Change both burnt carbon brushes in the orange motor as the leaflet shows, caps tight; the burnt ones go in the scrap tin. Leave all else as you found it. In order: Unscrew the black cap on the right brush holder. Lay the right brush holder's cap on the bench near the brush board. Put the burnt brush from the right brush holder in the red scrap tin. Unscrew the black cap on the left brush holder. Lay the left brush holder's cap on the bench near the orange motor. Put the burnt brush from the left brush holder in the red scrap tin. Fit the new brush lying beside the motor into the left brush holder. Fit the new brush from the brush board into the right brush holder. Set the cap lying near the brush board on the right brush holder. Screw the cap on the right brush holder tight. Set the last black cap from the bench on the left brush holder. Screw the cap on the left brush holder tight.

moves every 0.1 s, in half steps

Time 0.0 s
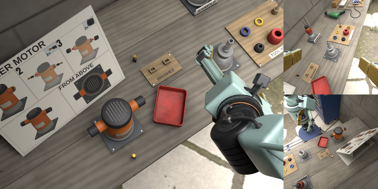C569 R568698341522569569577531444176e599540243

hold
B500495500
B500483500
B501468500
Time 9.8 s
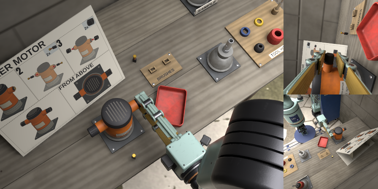C569 R510736332444518581510598485038e544604269

R502476497
R492480514
R481494528
R465500549
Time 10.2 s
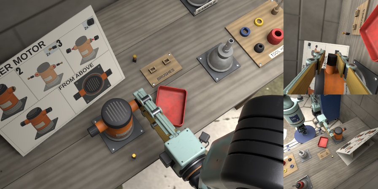C569 R508734335444518581511598485039e546601269

R454504563
R457502558
R471502541
R488516516
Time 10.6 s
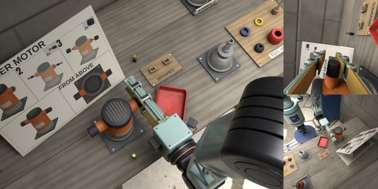C569 R501736345444516581509599487037e547603276

R498532499
R510526483
R522506471
R537494450
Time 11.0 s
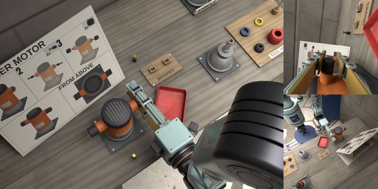C569 R503739342444517581510598486038e545606276

R547492435
R541492441
R529498459
R514504481
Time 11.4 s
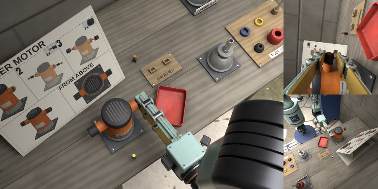C569 R511736331444517581510598486038e544604269

hold
R502508497
hold
R502506497
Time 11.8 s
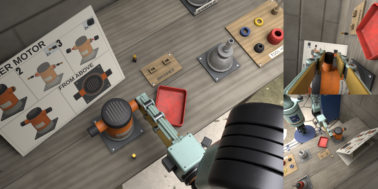C569 R511736331444516581509599486038e543605269

R501498498
R500492500497498498500
R502490501489494495500
R502494504480488490500
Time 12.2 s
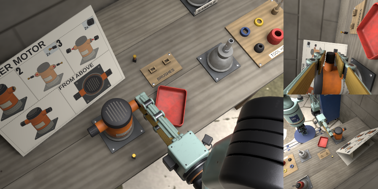C569 R511734331442521579512598482037e546601269

R503496507471480487500
R505496508462474486500
R506496509457470486500
R506496506456470485500
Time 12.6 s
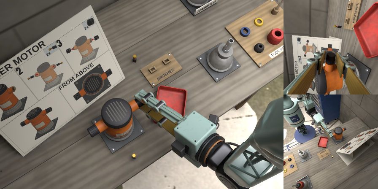C569 R511734333434543561524590463037e566582278

R504496505456472487500
R504496505458474488500
R506498506460476489500
R506498506461478490500
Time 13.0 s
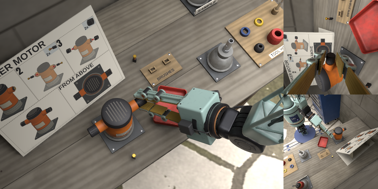C569 R511733334429560537536576445037e588568285

R506498506465482493500
R505500508469484493500
R504500505471486494500
R502500504472488497500
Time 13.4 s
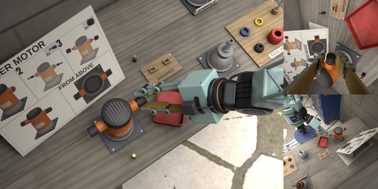C569 R512733335429569517544561434037e598564291

R502502504473488498500
R504504505473490498500
R504504505473490498500
R501504505471490498500
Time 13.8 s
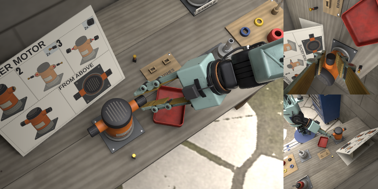C569 R512733335430571502549550428037e603565297

R501504505466490498500
R502504504463490499500
R503504502467492501500
R503504502474494501464
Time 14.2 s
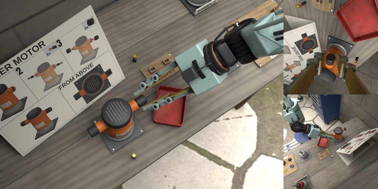C569 R512734336431570481553531422037e604571307

R502502501484496500500
hold
hold
hold
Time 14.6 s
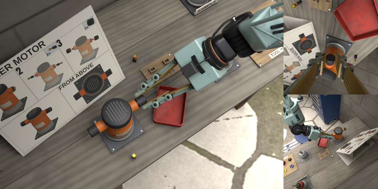C569 R512734336432569475555526420028e604574310

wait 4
R499498497
hold
hold
R499498497506498506500
R499498497512498512500
R499498497518500516500
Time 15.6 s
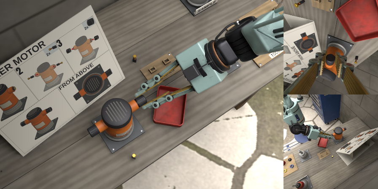C569 R512734336428566480553533422028e605573309

R499498497523498516500
R501498498526496518500
R501498498528496519500
R500498496528496519500
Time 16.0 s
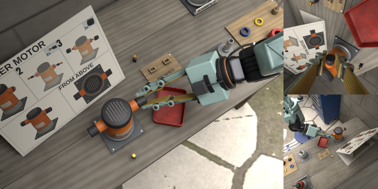C569 R512734336420559492546554430028e604574310

R500498496530496520500
R500500496533494523500
R499500497540496527500
R501500498544498531500
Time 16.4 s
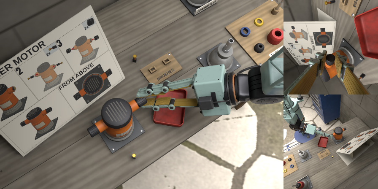C569 R513734336410544506535579450028e600581315

R501502498545498534500
R501502498544498536500
R501502498544498536500
R501502498542500535500
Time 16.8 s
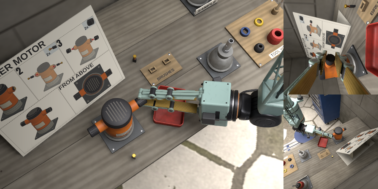C569 R513735336403520516516597480028e592600326

R503502499537500532500
R503502499525498525500
R503502499512498514500
hold
